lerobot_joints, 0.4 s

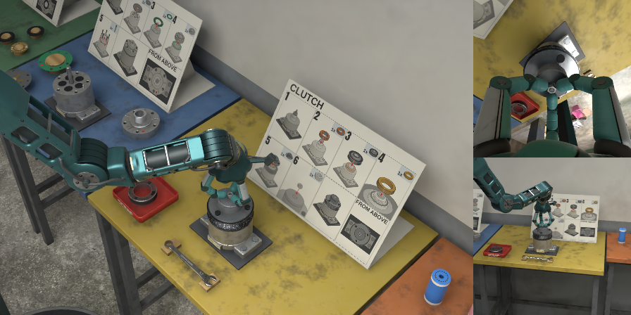R joints 2 27 75 33 -81 122, 570 43 970, 0 -1 -100, -54 -84 1, 16, tips 0 -17 136, 14 8 136, -14 8 136. Torso joints 830. Camera 443 -976 2177, 10 69 -72, 99 -14 0
{"j1.pos": 1.8, "j2.pos": 27.5, "j3.pos": 75.4, "j4.pos": 33.5, "j5.pos": -81.3, "j6.pos": 122.0, "grip.pos": 11, "thumb_x.pos": 0.0, "thumb_y.pos": -16.6, "thumb_z.pos": 135.7, "index_x.pos": 14.0, "index_y.pos": 8.1, "index_z.pos": 135.7, "middle_x.pos": -14.3, "middle_y.pos": 8.2, "middle_z.pos": 135.9, "t1.pos": 829.6}

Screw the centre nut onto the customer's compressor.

{"j1.pos": 2.5, "j2.pos": 40.9, "j3.pos": 50.9, "j4.pos": 37.9, "j5.pos": -104.9, "j6.pos": 74.5, "grip.pos": 12, "thumb_x.pos": 0.0, "thumb_y.pos": -17.9, "thumb_z.pos": 136.7, "index_x.pos": 15.2, "index_y.pos": 9.2, "index_z.pos": 136.7, "middle_x.pos": -15.3, "middle_y.pos": 9.2, "middle_z.pos": 135.9, "t1.pos": 829.7}
